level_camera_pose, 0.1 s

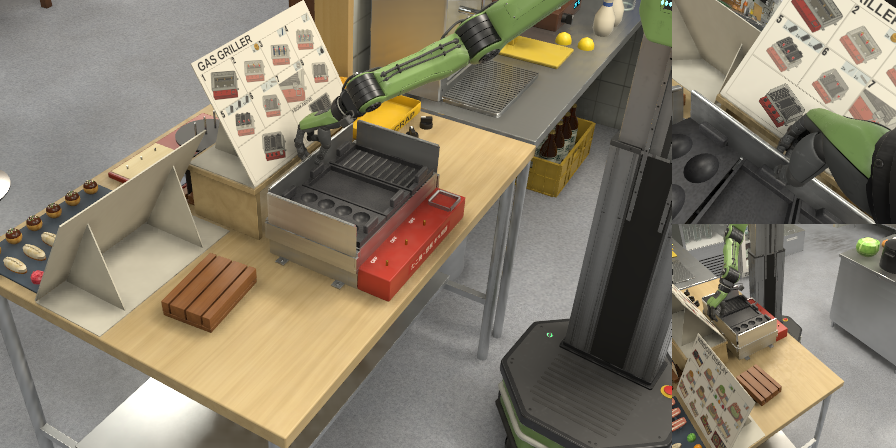R -56 1025 1628, -10 99 -2, -89 -8 44, 13, tips 14 33 124, 24 61 125, 6 61 125, -10 42 60. Base. Camera 2008, 0 60 80, 100 0 0
R486756657490599498411492544013t500500500i500500500m500500500r500500500 B500500500

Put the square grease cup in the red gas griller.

R486756657490599498411492544014t501499500m501501500r500499505
